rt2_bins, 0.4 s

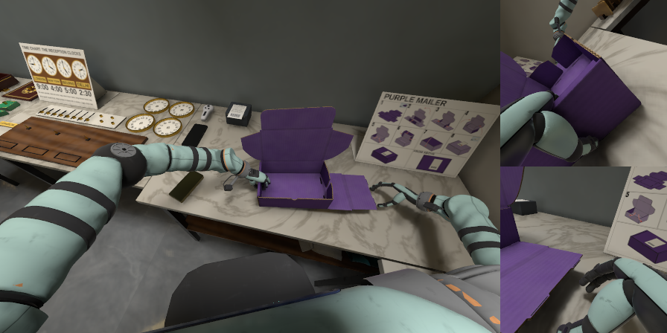R 307 -551 36, 14 63 -76, 98 -22 0, 56, tips 12 5 104, 18 74 105, 4 74 105. L 426 -121 21, -3 -16 -99, 18 97 -17, 5, tips 13 -31 104, 18 -48 104, 4 -50 103. Base. Head -10 49. Camera 107 -16 614, 59 -11 -80, -17 -99 1

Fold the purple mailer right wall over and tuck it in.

0 117 134 114 135 127 119 76 128 128 128 128 128 128 128 128 128 128 128 128 128 128 128 255 129 127 128 128 128 128 128 130 127 128 128 128 128 128
